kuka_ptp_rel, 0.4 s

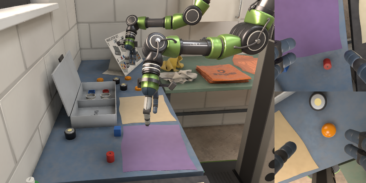R joints 18 25 62 40 -86 91, 618 -317 180, 0 0 -100, -35 -94 0, 68, tips 0 -43 145, 12 42 147, -12 42 147. L joints 6 16 79 -37 -79 -111, 583 339 191, 0 1 -100, 30 95 1, 68, tips 0 43 145, 12 -42 146, -12 -42 146. Torso joints 836. Base. Camera 677 1035 594, -7 -91 -41, -100 8 -1

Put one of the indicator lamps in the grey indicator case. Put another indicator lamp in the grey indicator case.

R: PTP_REL {A1 -0.07, A2 -1.33, A3 1.40, A4 -1.33, A5 9.34, A6 11.63}
R: GRIP(68.3)
L: PTP_REL {A1 -2.97, A2 0.31, A3 -0.31, A4 3.50, A5 6.16, A6 -9.28}
L: GRIP(68.5)
